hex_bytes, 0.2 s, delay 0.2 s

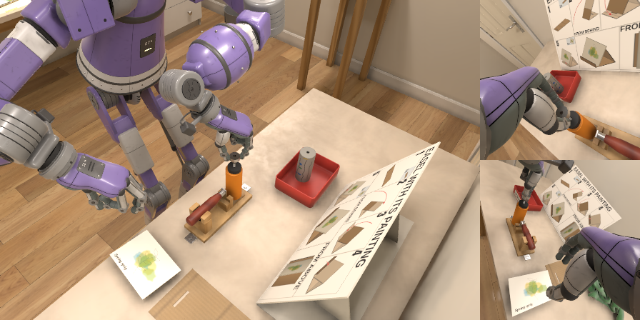R -220 582 418, 0 100 0, 100 0 1, 51, tips 15 14 124, 24 80 125, 7 80 125, -10 40 66. L 2 634 599, 1 100 0, -98 1 -18, 10, tips 15 -28 125, 15 -62 125, 6 -45 63, -11 -43 56. Base. Camera 803, 1 74 68, 100 -2 0

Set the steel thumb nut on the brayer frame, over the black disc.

80080080080080080079D8008008008008008008008008008008008008027F9833800800800FFF800800800800800800800800800800800800800800800
